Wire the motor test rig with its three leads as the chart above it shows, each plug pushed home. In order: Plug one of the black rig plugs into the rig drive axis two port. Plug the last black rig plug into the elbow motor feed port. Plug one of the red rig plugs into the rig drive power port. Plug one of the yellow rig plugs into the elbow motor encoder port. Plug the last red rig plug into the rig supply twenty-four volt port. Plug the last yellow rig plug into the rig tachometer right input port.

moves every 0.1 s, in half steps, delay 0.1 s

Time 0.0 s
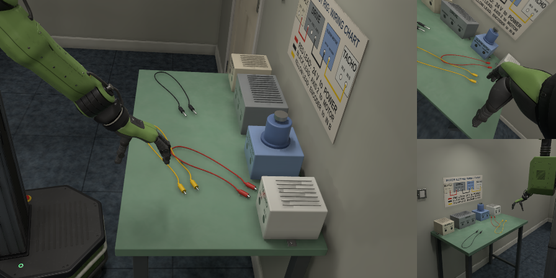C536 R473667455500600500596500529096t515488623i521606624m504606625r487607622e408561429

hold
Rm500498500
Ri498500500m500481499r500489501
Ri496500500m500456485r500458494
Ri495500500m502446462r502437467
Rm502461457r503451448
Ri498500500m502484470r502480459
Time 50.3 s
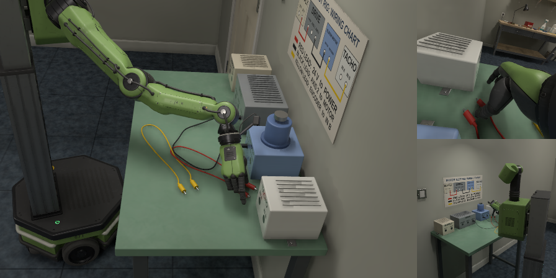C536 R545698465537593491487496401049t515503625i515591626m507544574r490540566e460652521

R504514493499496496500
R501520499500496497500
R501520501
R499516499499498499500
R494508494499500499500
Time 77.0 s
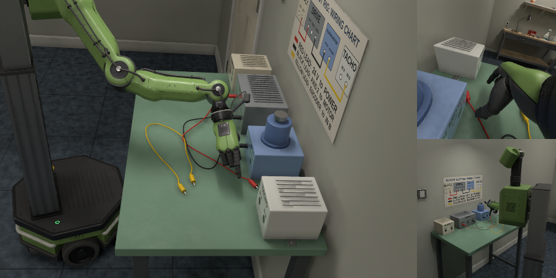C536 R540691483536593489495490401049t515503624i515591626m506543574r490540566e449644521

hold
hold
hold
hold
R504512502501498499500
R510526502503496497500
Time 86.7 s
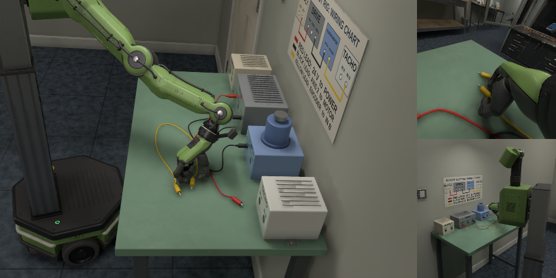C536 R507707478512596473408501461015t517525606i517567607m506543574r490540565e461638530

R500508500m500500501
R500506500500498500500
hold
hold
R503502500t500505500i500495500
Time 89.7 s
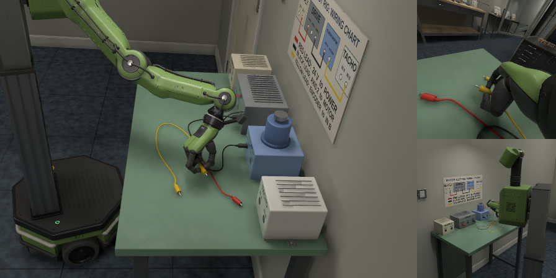C536 R514697480515596476421497439003t518534606i519558607m506545563r490543556e457641527

R549498525499438501500
R546498525497438500500
R546498528494436500500
R545500532494436500500t501509496i501491496
R543502533493440498500t501507497i501493497
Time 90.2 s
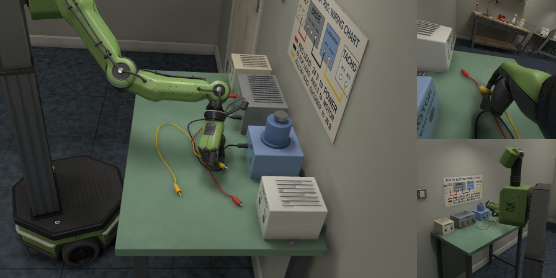C536 R526696486525596485465494406003t518534606i518558607m506545563r490543556e450647523

R538506531493448498500t502509496i502492495
R531510526496458498500t502508497i502492496
R524512522497470497500t501507497i501493496
R518510516497478497500
R510506510499486499500
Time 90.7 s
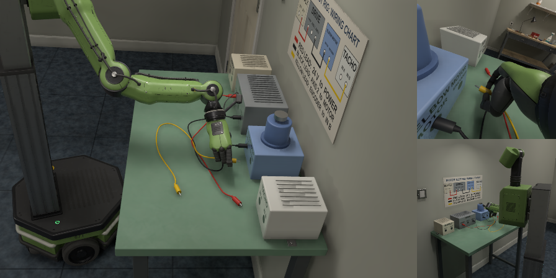C536 R535698493530595492503490401003t518534606i518558607m506545563r490543556e445650521

R506504506
R503502503500498500500
R501500501500498500500
hold
hold
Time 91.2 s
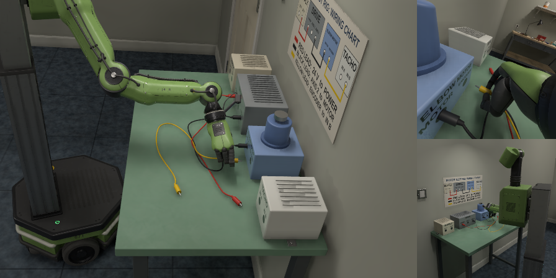C536 R536699494531595493509490401003t517534606i518558607m506545563r490543556e444650521

R500500500
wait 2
R504500502501498499500
R511498503500494497500
R516498502499490499500
R518498502500490500500
R517500500500492500500
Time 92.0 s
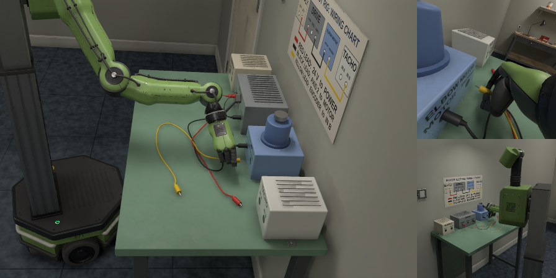C536 R538699494532594494512489401003t517534606i518558607m506545563r490543556e444650522

R516500502500492500500
R513500502
R510500502501498501500
R510498502503500500500
R510498502
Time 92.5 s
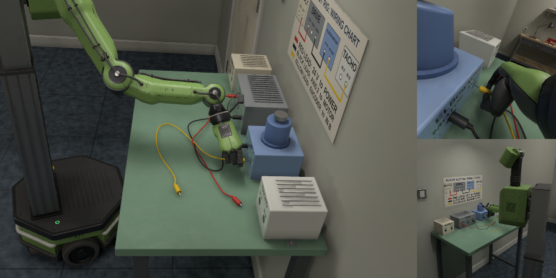C536 R541699495532595496517490402003t517534606i518558607m506545563r490543556e447649523

R508500500
hold
R503498500500500500500
Rt502508496
hold
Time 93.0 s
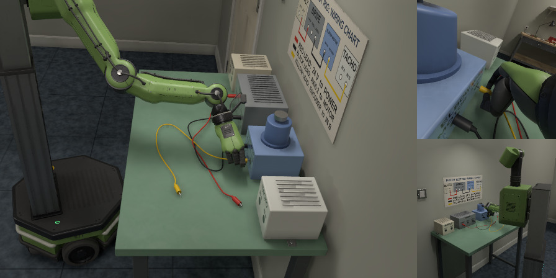C536 R543699495532595497518491402003t517534606i518558607m506545563r490543556e449649525

Rt503510496i502491495
Rt503511495i502490494
Rt503513494i503488493
R501500501t503515492i503486491
R504500502t503516492i503485491
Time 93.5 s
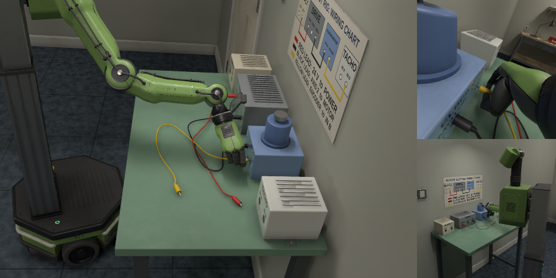C536 R543699494532595497517491402002t518535606i520558608m506545563r490543556e449649525

R510498504503500500500
R510498504
R513498505503500500500
R511498503503500500500
R513498505
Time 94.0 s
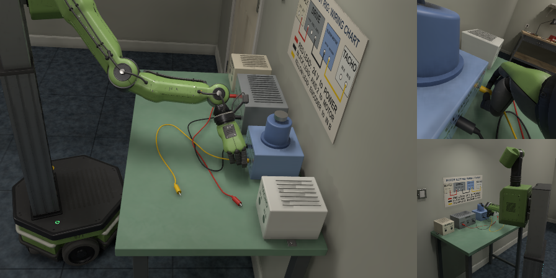C536 R544699495532595499517493402001t517535606i518558608m506545563r490543556e450648526

R514498506503500500500
R515498505
R517498506503498500500
R515498505
R515496505
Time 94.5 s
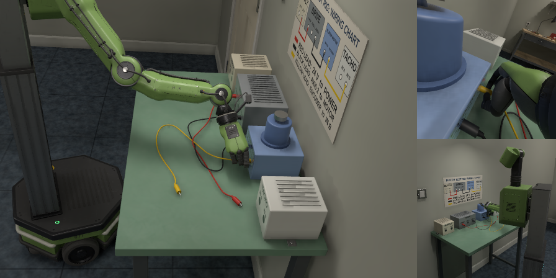C536 R546699495531595501517495401001t516535606i518558607m506545563r490543556e453647528

R518496505501498499500
Rt503515491
R517496506501498499500
hold
hold
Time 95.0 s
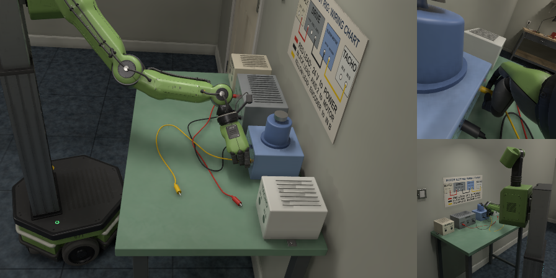C536 R547699495531595501516496401001t514535605i518558607m506545563r490543556e454646529

R508498503499498499500t504511495i502489494
R501500501t502504498i501496498
R501500501497498500500t500499500i500501500
R503498503t500497501i500501500
R500492503499500501500t500496501i500502500
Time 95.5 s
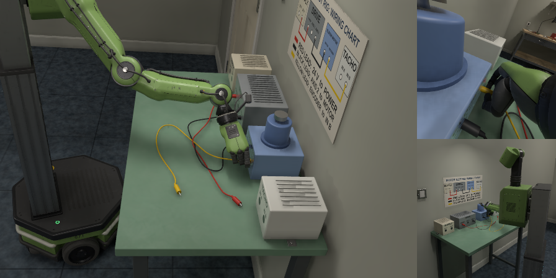C536 R547699495532595500517495402003t514534605i518560608m506545563r490543556e453647528

R492484500497502503500t500496500i500503499
R477472494493504504500t501492501i499509499m500499505r500498504
R463464491490506504500t502494501m500498507r500499505
R453464492487508504500t502496500i499505500m500498507r500499506
R449472496487508504500m500500506r500499506
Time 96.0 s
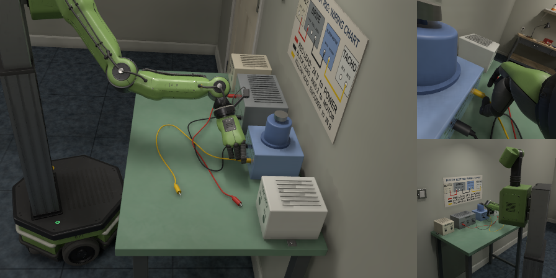C536 R542693494530595494514489402016t516525607i517569607m506544569r490542560e450647524

R456480498490506504500m500500504
R467486501493504504500t501500500m500500503r500499503
R482490501494502503500
R489494503
hold
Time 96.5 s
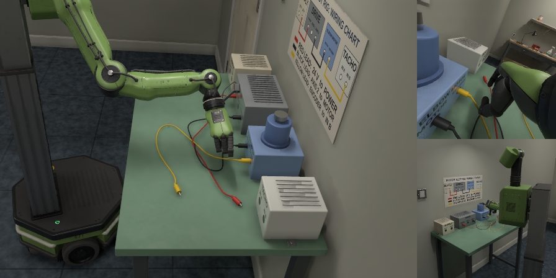C536 R533688493527595485510482402016t517525606i517569607m506543574r490540565e443647517

hold
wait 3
R496492493500506500500t500496500i500503500
R493480481499514501500
R499464467501522501500
R507452458504528499500
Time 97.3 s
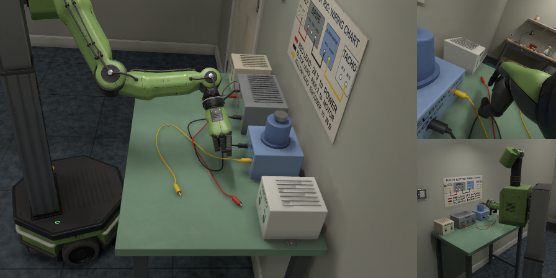C536 R531687492526595484506482402021t517522606i517572607m506543574r490540566e443647517

R517438451507532493500
R522432448512534489500
R522434451514530489500
R519442459513524490500
R513456471509516492500
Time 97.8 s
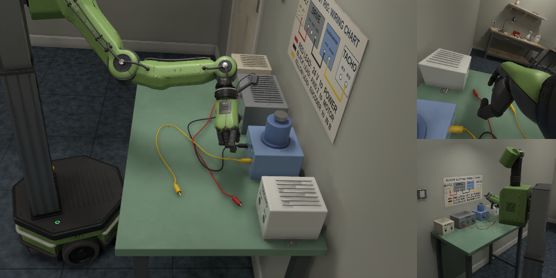C536 R536672480527595485479490403022t517521606i517572607m506543574r490540566e454637519

R506470480507512493500
R502486490
R502494496
hold
hold
R499500501
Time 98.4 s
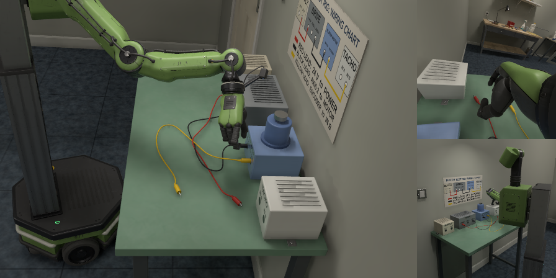C536 R538665475530595488470497405022t517521606i517572607m506543574r490540566e458631520

R499508501e499510499
R499520501e499522499
R500536500e500536500
R501548501e499546501
R501556501e499550501
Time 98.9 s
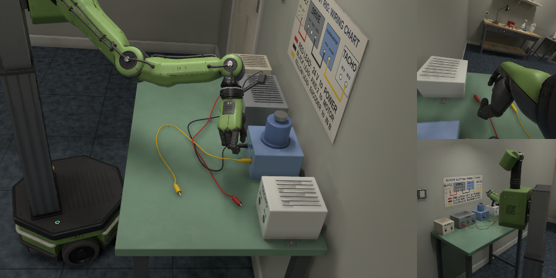C536 R538671475530595487470497405022t517521606i517572607m506543574r490540566e458635520

R500554500e499548501
R500546500e500546500
R499544501e500546500
R500544500e499546499
R500544500e499546499
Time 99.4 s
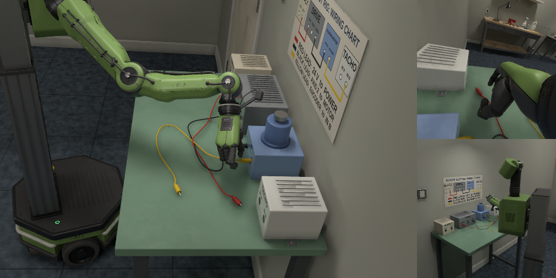C536 R538684475530595488470497405022t517521606i517572607m506543574r490540566e458648520

R500546500e500546500
R500540500e500544500
R500530500e500540497
hold
hold
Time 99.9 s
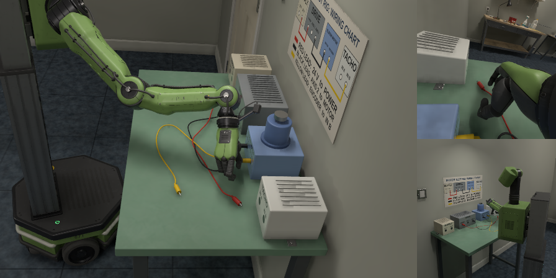C536 R538694475530595488470497405022t517521606i517572607m506543574r490540566e458659520

R500498500
R499502501
hold
R500502500
R502512487
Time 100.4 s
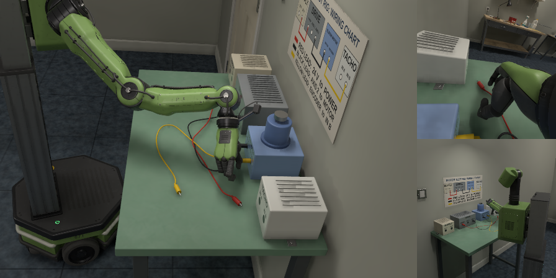C536 R538694475530595487470497405022t517521606i517572607m506543574r490540566e458660520

R502526473501500499500
R504538458503500497500
R504542449502498496500
R501540449500496494500
R502534456499496493500
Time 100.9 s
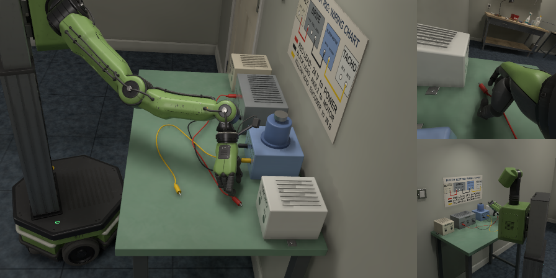C536 R539702465532594489471499404022t517521606i517572607m506543574r490540566e460658520

R502528473499496493500
R503524489500498494500
R504520499499498496500
R503514500499498496500
R500510500
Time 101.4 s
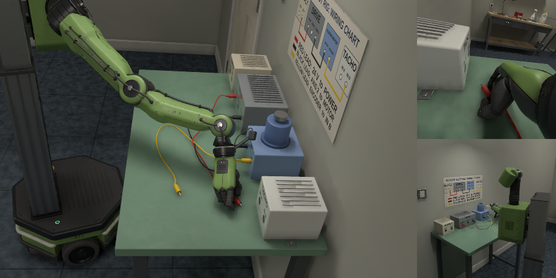C536 R540708461537592490473500404022t517521606i517572607m506543574r490540566e460658520

R500506500
Rt499500501
hold
Ri499501501
hold
Rt500503500i500497500
Rt500505500i500495500
R499504501i501495500
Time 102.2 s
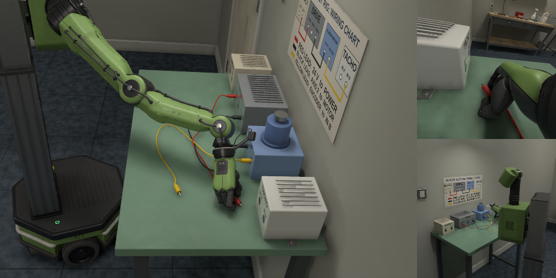C536 R540708461538592490474500404020t517522606i517571607m506543574r490540566e460658521

Ri500495500
Ri501495500
Rt500502500i500495500
Rt500503500i500495500
Rt500504500i500495500
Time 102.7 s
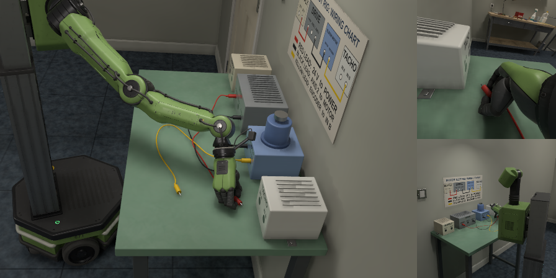C536 R540708461538592490474500404012t517526606i518563608m506543574r490540566e460658521

Rt500504500i501495500
Rt500504500i501495500
Rt500501500i500499499
Rt500503499i500497498m500500498r500500498
Rt500506497i501495496m500500497r500500497
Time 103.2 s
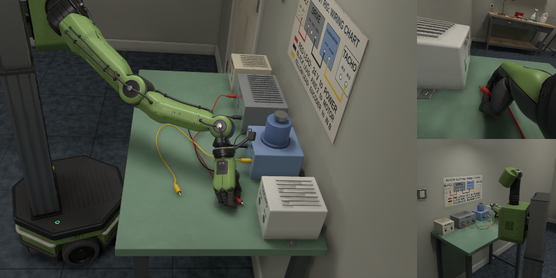C536 R540708461538592490474500404006t518530606i518559608m506543574r490540566e460658521

Ri501494497m500500497r500500497
Rt500505499i501493498m500500497r500500497
Rt500503499i501494498m500500497r500500497
Rt500504499i501493498m500500497r500500497
Rt500505498i501493497m500500497r500501497
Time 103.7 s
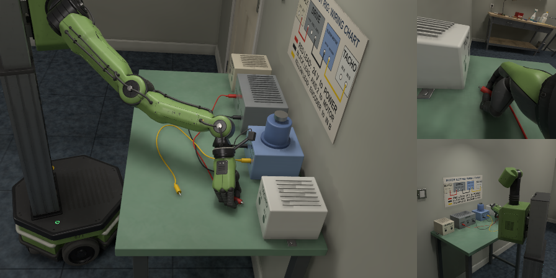C536 R540708461537592490474500404003t518533606i518558608m507543569r490540560e460658521

Rm500500497r500501497
Ri501492496m500500497
Rm500500497r500501498
Rt501506496i502491495m500501498
R500496500t501511494i503487492r500501500
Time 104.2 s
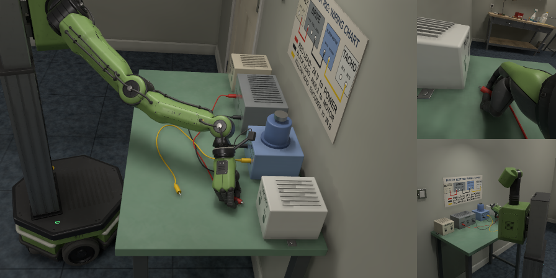C536 R540708461537592489474500404002t518533606i518558608m507543564r490542556e460658521

R499488499501502501500t501513493i503485491m500501499r500501500
R493472498498504504500
R483458497497506508500t501508497i502489495m500501499r500501499
R466448496494510514500t501505498i501492496
R448448495490512521500
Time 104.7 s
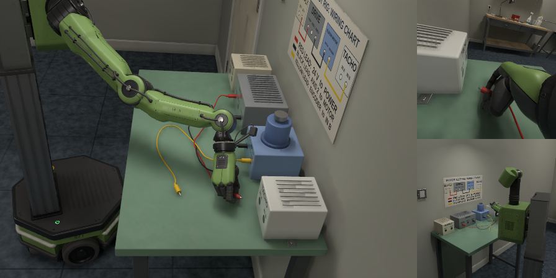C536 R537702461533594487470497405002t517534606i518557608m507545563r490543556e459657519

R429458496478506529500t502506497i502490495
R418470498468496536500t502508496i502489494
R414480505462488539500t502510495i503488493
R418482512460484539500t502511494i503486492
R427482528462478536500t502513493i501485490
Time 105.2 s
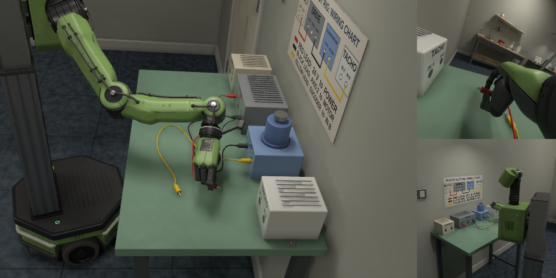C536 R517694460507593464476467409002t517534606i524556608m507545562r490544556e447660509

R440484544465470533500t503514492i498484489
R456486561468462530500
R467486573474456528500i503485490
R477486586478454524500
R482486592483452522500
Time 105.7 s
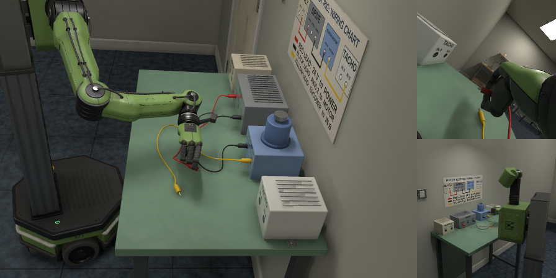C536 R505689473500579439515440422002t517534605i519557608m507545562r490544556e433655497

R487488587487454518500
R490490576490460515500
R492492558494470511500
R495494541497478508500
R498498524500488506500t504513494
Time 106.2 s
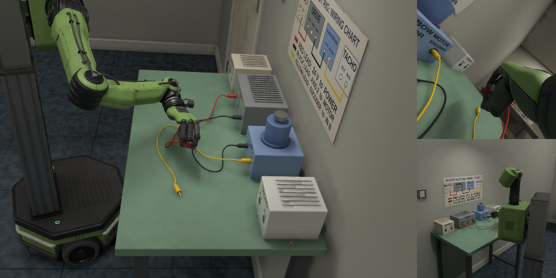C536 R502686491512573433548437439001t517535605i519557608m507545562r490543556e431643493

R498500510500496503500t503508497i501489494
R500502503t503505498i501492495
hold
Ri502492495
hold
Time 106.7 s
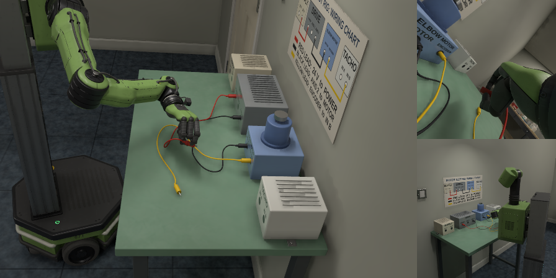C536 R502686493512573433551438441003t519534606i518557608m507545562r490543556e431642493

hold
B499500502
B496500510
B490500523
B485499537
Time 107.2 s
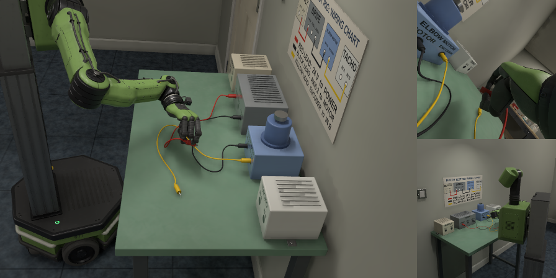C536 R503686495514573433552438442003t519533606i519557608m507545562r490543556e432642493

R499498501 B480499549
B476499559
R501498501 B471498567
B469498575
R499498501 B467498579
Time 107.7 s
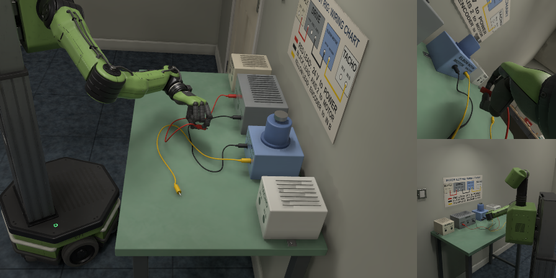C536 R512686519527573438563438453003t519533606i519557608m507545562r490543556e441642502

R499500501500498500500 B467498580
B466497580
B467498578
B470498572
B473498565
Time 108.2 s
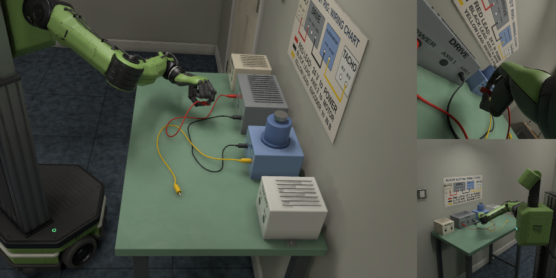C536 R514686554543573448573437473003t519533606i519557608m507545562r490543556e451642518

B477498557
B481499545
B486499532
B491499520
R501500499500502500500
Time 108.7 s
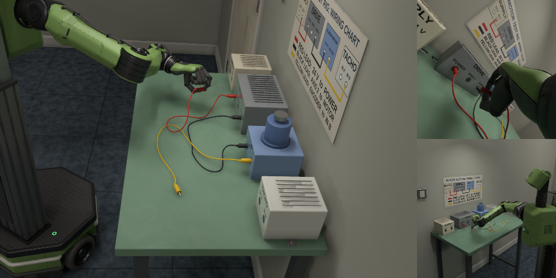C536 R511685576552573456577437486003t519533606i519557608m507545562r490543556e456642530

R501502499
hold
hold
hold
R501500504508502500500 B500500500
